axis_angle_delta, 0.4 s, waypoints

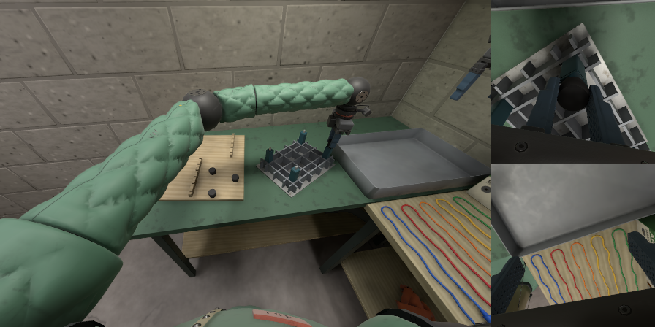R 624 -714 350, 0 0 -100, 0 -100 0, 110. L 700 -387 129, 0 0 -100, -99 17 0, 29. Base. Head -2 43. Camera 144 -12 554, 72 -2 -69, -3 -100 -1

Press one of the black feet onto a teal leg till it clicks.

right position: -0.1 0.1 0.1
left position: -0.1 0.1 -2.1; rotation: 0.08 -0.99 0.13 0.1; gripper: 2.0
base: 0.0 0.0 0.0
